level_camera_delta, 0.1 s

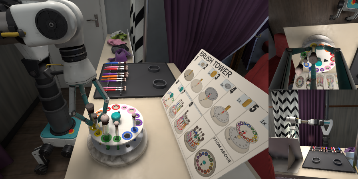R -131 340 334, 8 99 -6, 48 2 88, 16, tips 0 -13 198, 15 9 199, -10 7 199. Base. Camera 466, 0 56 83, 100 0 0

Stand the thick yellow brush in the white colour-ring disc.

R500498500500500500504t500497500i501501499m498501500 B500500500
